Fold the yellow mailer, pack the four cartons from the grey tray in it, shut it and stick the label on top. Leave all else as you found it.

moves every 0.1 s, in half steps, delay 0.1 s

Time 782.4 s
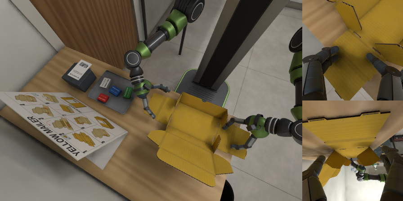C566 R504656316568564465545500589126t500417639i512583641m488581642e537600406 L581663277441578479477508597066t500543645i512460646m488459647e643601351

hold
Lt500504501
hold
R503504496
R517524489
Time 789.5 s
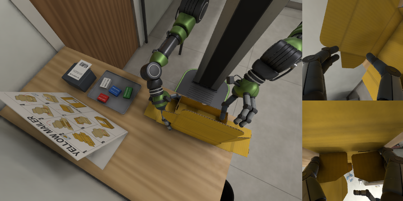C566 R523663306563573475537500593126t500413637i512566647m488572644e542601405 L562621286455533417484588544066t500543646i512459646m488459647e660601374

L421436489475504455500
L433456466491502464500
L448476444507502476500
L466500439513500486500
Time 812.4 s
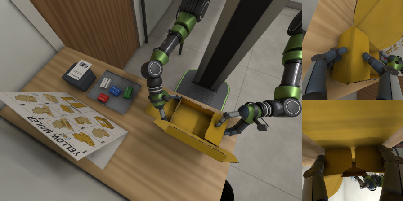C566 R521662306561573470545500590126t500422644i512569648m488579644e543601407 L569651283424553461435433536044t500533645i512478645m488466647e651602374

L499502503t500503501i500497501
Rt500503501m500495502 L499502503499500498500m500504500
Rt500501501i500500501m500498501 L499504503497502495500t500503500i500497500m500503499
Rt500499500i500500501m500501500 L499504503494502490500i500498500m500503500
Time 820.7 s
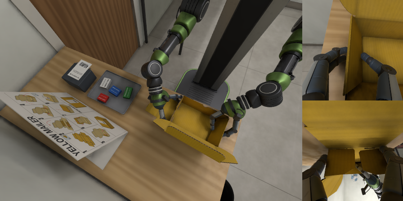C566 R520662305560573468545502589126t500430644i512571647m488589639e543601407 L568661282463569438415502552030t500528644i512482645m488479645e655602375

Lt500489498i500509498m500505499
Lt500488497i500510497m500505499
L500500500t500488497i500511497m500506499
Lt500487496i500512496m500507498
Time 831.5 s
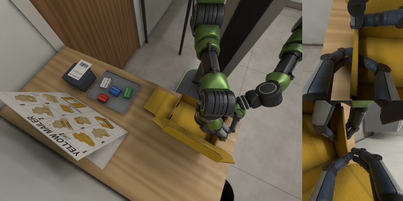C566 R561644275557574465563433462000t500495645i512504647m488506646e548591374 L568661282464569438415502552003t500515642i512494644m488495642e655602375

Rt500529479i500475485m500478487
Rt500528479
Rt500524483i500478487m500481489
Rt500521484i500481488m500482489
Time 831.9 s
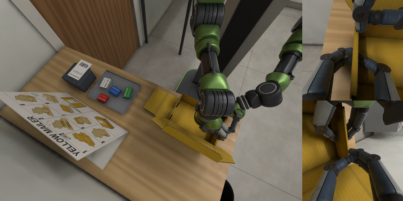C566 R561645275557574465563433462000t500503641i512498644m488501643e548591374 L568661282464569438415502552003t500515642i512494644m488495642e655602375

hold
R500502500
R500516500m500482490
R501528502
R499532503 Lt500474486m500514494
R497530506t500522484i500480488
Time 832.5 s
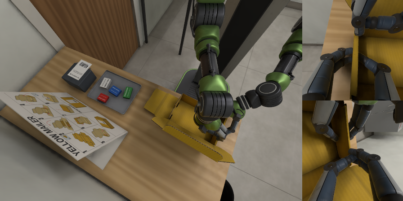C566 R561648275558574465563433462000t500503640i512499643m488501643e548591374 L568661282464569438415502552003t500515642i512494644m488495642e655602375

R494536506 Li500520491m500515493
R493538504 Lt500474485i500521490m500517491
R495538503t500520485
hold
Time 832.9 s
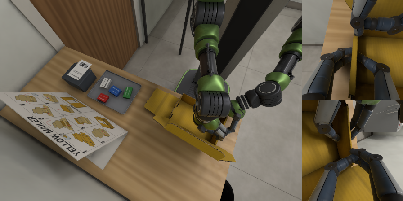C566 R561648275559573465563432463000t500506639i512502644m488502643e547590373 L569661283464569437414502552003t500514642i512494645m488494643e655602374

Rt500519486
hold
hold
L500498500t500476487i500519491m500516492
L500500500t500481491i500514494m500512495
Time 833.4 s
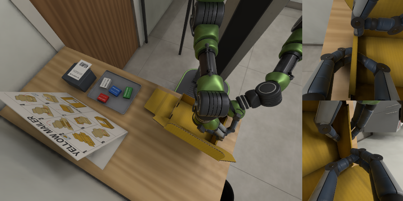C566 R561649275559573465562431463000t500506640i512503644m488503644e547591374 L569662283464569437414502552003t500514642i512494645m488494643e655602374

Lt500485494i500511496m500508497
L498502501t500488495i500509497m500507497
Lt500489496m500505498
Lt500491496i500508497m500505498
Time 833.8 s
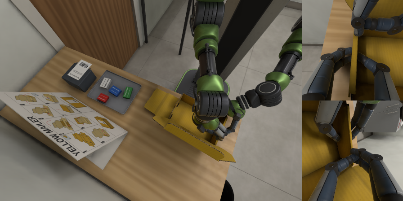C566 R561649275559573465562431463000t500506640i512503644m488503644e547591373 L569661283464569437414502552004t500514643i512493646m488493644e655602374

Rt500518486i500476488m500481490 Lt500492497m500504498
Rt500515490i500479491m500484492 Lt500493497i500507497
Rt500512493i500482493m500487494 L499504498m500504498
Rt500509495i500484495m500490496 Lt500494498i500507498
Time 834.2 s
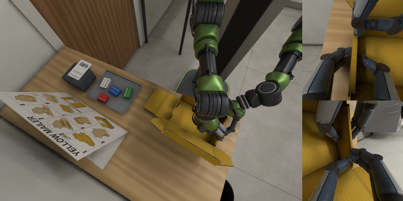C566 R561649275559573465562431463000t500506640i512503644m488503644e547591373 L569661283464569437414502552005t500515643i512492646m488493644e655602374

Rt500505497i500487496m500492497 Lm500504499
Rt500502499i500489497m500495498 Lm500503499
Rt500498501i500492498m500497499 Lt500495498
Rt500495502i500493499m500499500 Li500508497
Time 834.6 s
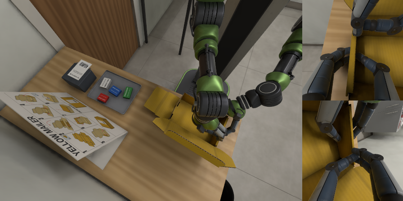C566 R561649275559573465562431463000t500506641i512506646m488506645e547591373 L569661283464569437414502552005t500514643i512491647m488492644e655602374

hold
Rt500496502m500497499
Li500509496
Lt500496499i500511496
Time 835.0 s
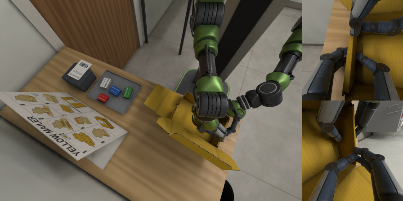C566 R561650275559573465562431463000t500503642i512511648m488511647e547591373 L569661282464569437414502551006t500514643i512490647m488492644e655602374

R497526504 Lm500504498
R496528505t500499500i500486496m500492497 Lt500497499
R494528506t500501500i500485496m500491497
Rt500502499i500484495m500489496
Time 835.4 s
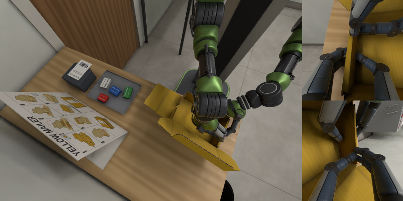C566 R560650275559573465562431463000t500502642i512513649m488512648e547591374 L569661282464569438414502552006t500514643i512490647m488492644e655602374

R496530505t500499501i500485496m500491497
hold
hold
Rt500499500i500484495 Li500512495
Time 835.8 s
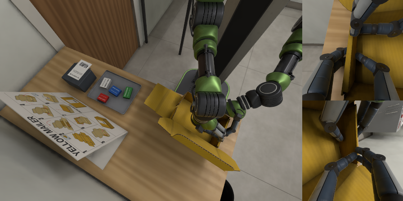C566 R560650276559572464562431463000t500502643i512514650m488514649e547591374 L569661282464569437414502551006t500514643i512490647m488492644e655602374

hold
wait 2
R499518503
R501510502
R503502501
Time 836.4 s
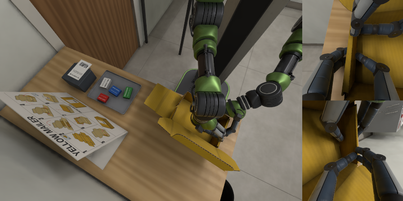C566 R560650276559572464562431463000t500501643i512514649m488514649e547591374 L569661282464569438414501552006t500514643i512490647m488492644e655602374

R504496500
R504490500 Li500510496
R506484499503500505500
R508478498507500512500 Li500508497
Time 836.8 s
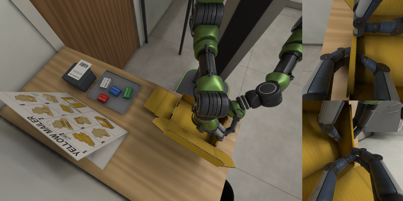C566 R560649276558574465563433462000t500499644i512505647m488507647e547591374 L568662282464569438414502552005t500515644i512492646m488493644e655602375

R510474497512500521500t500501500i500496498m500497499 Lt500495498i500508497
R508480498517500530500i500495498 Li500507498
R506486499518500533500t500501499m500497498
R503494501514500524500
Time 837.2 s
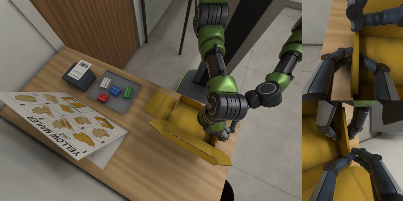C566 R561645275547583471571445457000t500498644i512505647m488507647e549589371 L568662282464569438414502552005t500516644i512493646m488493644e655602375

Rt500502499i500494497m500496498
Rt500506497i500492496m500494497
R499498503501500502500t500508496i500490495m500493496
Rm500492496
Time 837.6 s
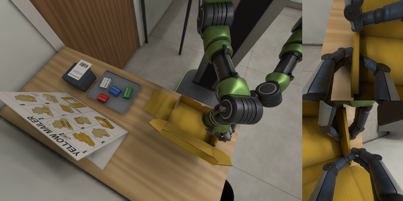C566 R561645275540588475575453455000t500499643i512504647m488506646e552587367 L568662282464569438414502552005t500516644i512494646m488493644e655602375

Rt500508496i500490495
R499502503t500509496i500489495m500492497
R496508505t500509495i500489494m500491496
R492516507t500510495i500488494m500490496
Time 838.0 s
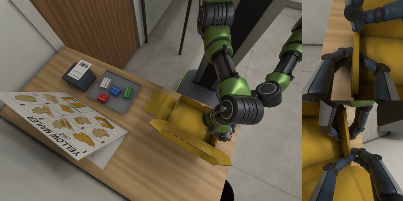C566 R561645275540588476576453455000t500500643i512504647m488506646e552587367 L568662282464569438414502552005t500516644i512494646m488493644e655602375

R492520507
R496522505t500511494i500487494m500489495
R497520504t500510494m500490495
R497522504t500511494i500486494
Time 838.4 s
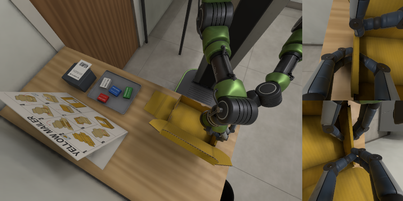C566 R560648275540588475576453455000t500501643i512504646m488505646e551587368 L568661282464569438414502552005t500516644i512494646m488493644e655602375

R497528504t500507497i500489496m500493497
R497532504t500503500i500492498m500497499 L501504502
R497536504t500500501i500494499m500499500
R499538503m500498499
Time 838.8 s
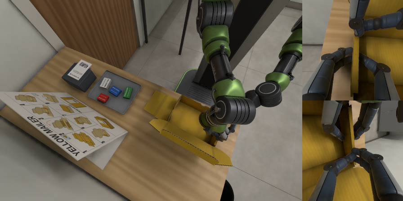C566 R560648276541588475575452455000t500501643i512506646m488506646e551587367 L568662282464569437414502552005t500516644i512493646m488493644e655602374

Lt500493498m500503499
Ri500491498 Li500508496
hold
Ri500490498 Li500509496m500504499
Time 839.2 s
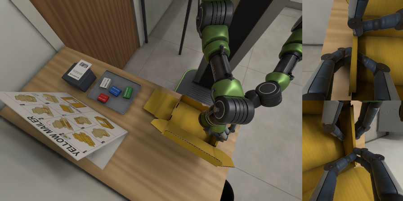C566 R560649276542587475575451456000t500501643i512509647m488508647e551587367 L569662282464569437414502552005t500515644i512492646m488493644e654602374

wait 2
R499524503
R501514502
R501502502
R503492501503502505500
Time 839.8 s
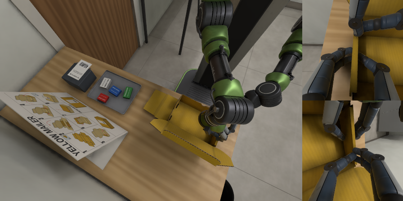C566 R560649276542587475575451455000t500501643i512508647m488508646e551587367 L568662282464569437414502552005t500515644i512493646m488493644e655602374

R501488502507500512500
R499486503511500519500
R499488503510500517500t500499500i500497498m500499499
R500494504i500497498m500498499
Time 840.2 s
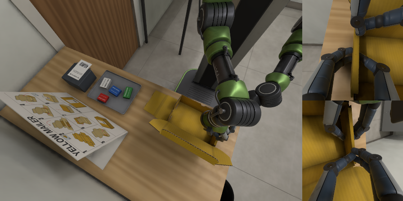C566 R559647276536591478578458453000t500499644i512505647m488507646e552586366 L568662282464569438414502552005t500516644i512493646m488493644e655602375

Rt500500499i500496498
Rt500504498i500493497m500495498
Rt500506497i500492496m500494497
Rt500506497i500492496m500494497
R499506503t500507497i500491496m500493497
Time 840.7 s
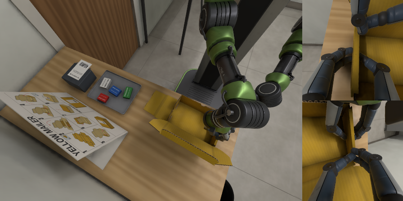C566 R559646276532593481579462452000t500499643i512504647m488506646e553585365 L568662282464569438414502552005t500516644i512494646m488493644e655602375

R499512503t500507497i500491496
R497518504t500508496i500490495m500493497
R497520504
R497518504m500492497
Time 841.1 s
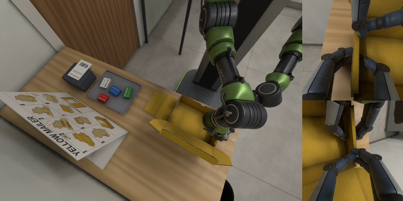C566 R559649276532593481579462452000t500500643i512503646m488505646e553585365 L568662282464569438414502552005t500516644i512494646m488493644e655602375

R497518504t500509495i500489495m500492496
R499518503t500510495m500491496
R499518503t500510494i500489494 L499504503
R501514502t500511494i500488494m500491496
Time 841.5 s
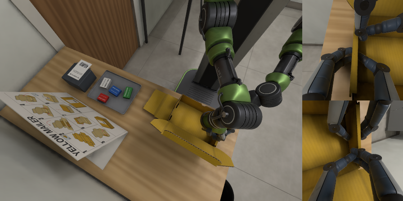C566 R558651276532593481579462452000t500500643i512503646m488504645e553585365 L569662282464569438414502552005t500515644i512493646m488493644e655602375

R501510502
R502506503t500513493i500487493m500490495
Ri500486493m500489495
R502504503t500513492m500489494
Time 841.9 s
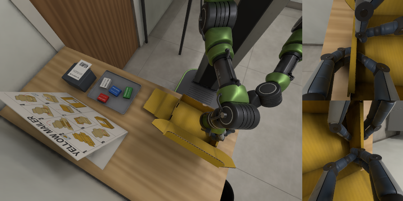C566 R558653277532593480579462452000t500501643i512503646m488504645e553585365 L569662282464569437414502552005t500515644i512492646m488493644e655602375

Rt500513492
Rm500489494
Rt500515490i500484491m500487493 Lm500505498
Rt500516490i500483491m500486493
Rt500517489i500483490m500486492
R501500502t500517489i500482490m500485492
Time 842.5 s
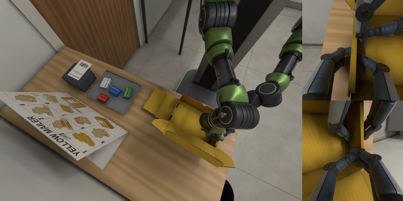C566 R558653277532593480579462452000t500501642i512502646m488503645e553585365 L569662282464569437414502552005t500515644i512492646m488493644e655602375

R499484503499500498500t500518489
R499468503496500493500t500518488i500482490m500484492
R506458499490500485500t500519487i500481489m500484491
R513460495487498480500t500519487
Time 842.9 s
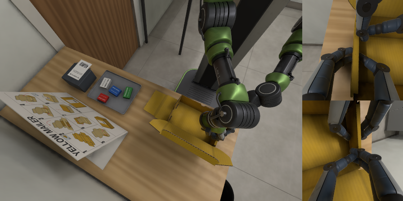C566 R558650277534592480578461452000t500502642i512502645m488503645e552586366 L568662282464569438414502552005t500515644i512493646m488493644e655602374

R511474496490500483500t500520486i500480488m500483490
Rm500482490
R503496501498500497500t500521485i500479487m500482489
Rm500481489
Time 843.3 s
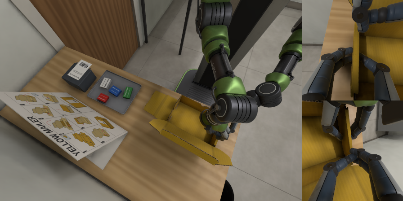C566 R560645276542587474574450455000t500502641i512501645m488503644e551588368 L568662282464569438414502552005t500515644i512493646m488493644e655602374

Rt500522484i500479487
R499500503499500498500i500478487m500481489
R499506503496500493500t500522484
R499512503493500488500
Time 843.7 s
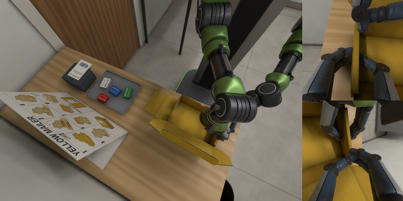C566 R560645275543586474574449455000t500503641i512500645m488502644e551588369 L568662282464569438414502552005t500515644i512493646m488493644e655602374

R499516503492500486500m500481489
R498516501493500488500
R497518504
R497518504496500497500
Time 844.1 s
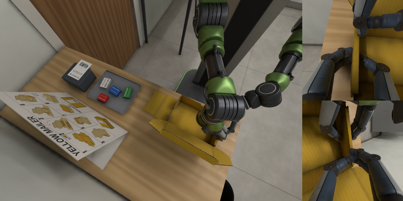C566 R560648275550581470570442458000t500503641i512499644m488502644e549589371 L568662282464569438414502552005t500515644i512493646m488493644e655602374

R497518504t500522485
R496524505t500519488i500482490m500485491
R496530505t500515491i500485492m500487493
R496532505t500511494i500487494m500490495
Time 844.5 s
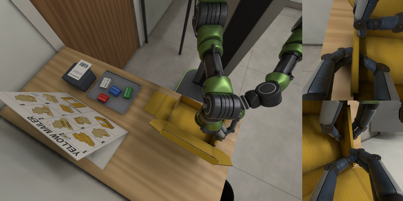C566 R560649276551580469569440459000t500504641i512501644m488503644e549589371 L568662282464569437414502552005t500515644i512493646m488493644e655602374

R497532504t500508496i500489496m500492497
R499532503t500504498i500491497m500494498
Rt500500501i500494499m500496500
Rt500497502i500495500m500498500
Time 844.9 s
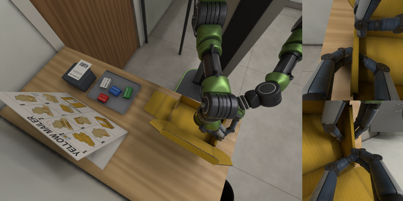C566 R559649276551580469569440459000t500504641i512504645m488506645e548589372 L568662282464569437414502552005t500515644i512493646m488493644e654602374

hold
Rt500498501i500494499
hold
hold
hold
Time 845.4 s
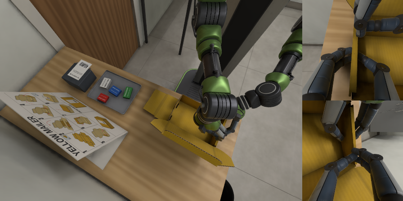C566 R559649276552580469568439459000t500503642i512505646m488508646e548590372 L569662282464569437414502552005t500515644i512493646m488493644e655602374

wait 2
R501530502 Lt500497499i500504498m500503498
R501532502 Lt500499500i500501500m500501500
Lt500502500i500499500m500498500
Lt500503500i500498500m500497500
Lt500504500i500497500m500496500
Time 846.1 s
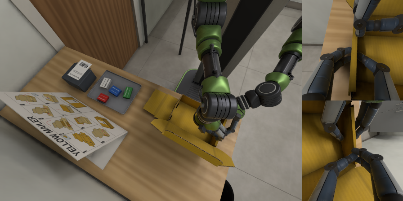C566 R559649276552579469568439460000t500503642i512506646m488508646e548590372 L568662283464569437414502552008t500516644i512491647m488491645e655602374

L499502498t500509500i500488499m500489500
Lt500517501i500477499m500480502
Lt500520501i500479500m500480502
Lt500519500
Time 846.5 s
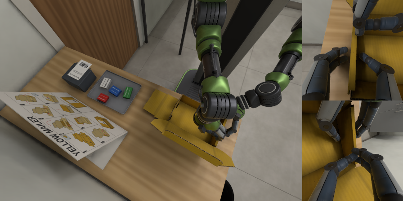C566 R559649276552579469568439460000t500503642i512506646m488508646e548590372 L568662283464569438415502552034t500528645i512476646m488478646e655602374

Lt500514499m500492500
Li500498500
Lt500504500m500498500
Lt500500501
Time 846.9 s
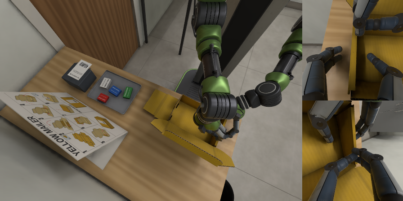C566 R559649276552579469568439460000t500503642i512506646m488508646e548590372 L568662283464569438415502552061t500545644i512467647m488467646e655602374

Lt500498501
Lt500496501
Lt500496500
Lt500496500
Lt500496500
hold
